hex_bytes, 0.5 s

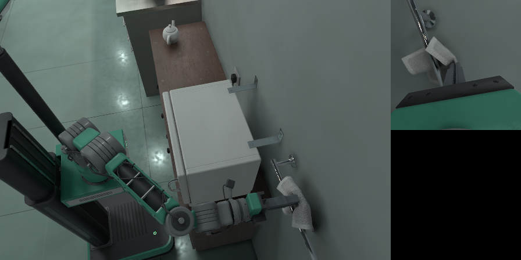R 246 788 290, 98 8 20, 8 -100 1, 3. Camera 2020, -4 82 57, 100 5 0

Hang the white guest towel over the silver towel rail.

80060A5EC71F8067F9FB8
